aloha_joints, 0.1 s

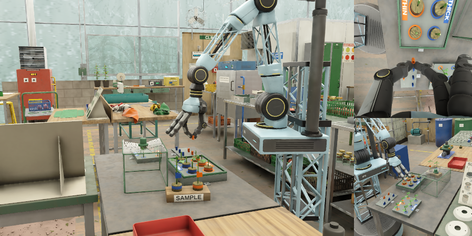R joints -1 4 13 139 -1 33 -1, 459 100 139, 8 2 -100, 95 29 8, 0, tips 0 -11 175, 30 114 166, 0 10 177, -30 114 166. Torso joints 468. Base. Camera 549 1517 451, -1 -99 -16, -100 1 -1
[-0.017, 0.063, 0.235, 2.425, -0.026, 0.574, -0.019, 0.00, 0.000, -0.011, 0.175, 0.030, 0.114, 0.166, 0.000, 0.010, 0.177, -0.030, 0.114, 0.166, 0.468, 0.000, 0.000, 0.000]

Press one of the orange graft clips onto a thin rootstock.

[-0.092, 0.069, 0.284, 2.409, -0.048, 0.576, 0.114, 0.00, 0.000, 0.000, 0.169, 0.030, 0.117, 0.164, 0.000, -0.005, 0.170, -0.030, 0.117, 0.163, 0.468, 0.000, 0.000, 0.000]
